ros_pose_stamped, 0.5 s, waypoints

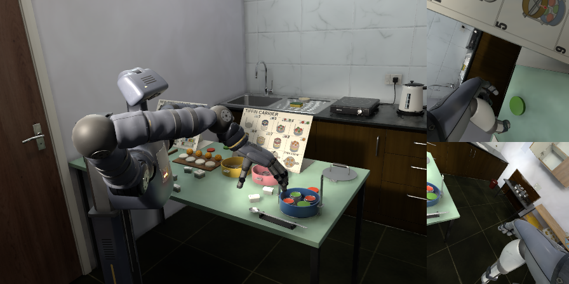R 462 -270 323, 0 0 -100, 100 0 0, 96, tips 15 -12 123, 21 106 124, 4 106 125, -13 107 122, -28 104 102. L 288 879 73, -17 29 -94, -87 -50 0, 42, tips 15 -7 124, 15 -86 125, 6 -43 74, -10 -40 66, -21 -39 60. Base. Camera 440 -1147 764, -11 94 -33, 99 9 -7
right_pose: {position: {x: 0.4624, y: -0.2702, z: 0.3235}, orientation: {x: -0.707, y: -0.707, z: 0.000, w: 0.000}}
right_gripper: {position: 0.0960}
right_thumb: {thumb_x: 0.0149, thumb_y: -0.0120, thumb_z: 0.1231}
right_index: {index_x: 0.0211, index_y: 0.1057, index_z: 0.1242}
right_middle: {middle_x: 0.0040, middle_y: 0.1063, middle_z: 0.1253}
right_ring: {ring_x: -0.0125, ring_y: 0.1067, ring_z: 0.1216}
right_little: {little_x: -0.0282, little_y: 0.1044, little_z: 0.1022}
left_pose: {position: {x: 0.2877, y: 0.8795, z: 0.0727}, orientation: {x: -0.852, y: 0.495, z: 0.151, w: 0.085}}
left_gripper: {position: 0.0425}
left_thumb: {thumb_x: 0.0150, thumb_y: -0.0070, thumb_z: 0.1244}
left_index: {index_x: 0.0153, index_y: -0.0859, index_z: 0.1255}
left_middle: {middle_x: 0.0064, middle_y: -0.0431, middle_z: 0.0737}
left_ring: {ring_x: -0.0100, ring_y: -0.0403, ring_z: 0.0660}
left_little: {little_x: -0.0211, little_y: -0.0389, little_z: 0.0596}
base: {forward: 0.0000, left: 0.0000, turn_left: 0.000}

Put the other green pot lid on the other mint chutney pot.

right_pose: {position: {x: 0.4624, y: -0.2702, z: 0.3234}, orientation: {x: -0.707, y: -0.707, z: 0.000, w: 0.000}}
left_pose: {position: {x: 0.2883, y: 0.8788, z: 0.0397}, orientation: {x: -0.852, y: 0.495, z: 0.150, w: 0.086}}
left_gripper: {position: 0.0420}
left_thumb: {thumb_x: 0.0150, thumb_y: -0.0071, thumb_z: 0.1244}
left_index: {index_x: 0.0153, index_y: -0.0860, index_z: 0.1255}
left_middle: {middle_x: 0.0064, middle_y: -0.0432, middle_z: 0.0731}
left_little: {little_x: -0.0215, little_y: -0.0390, little_z: 0.0591}
base: {forward: -0.0003, left: 0.0000, turn_left: 0.000}
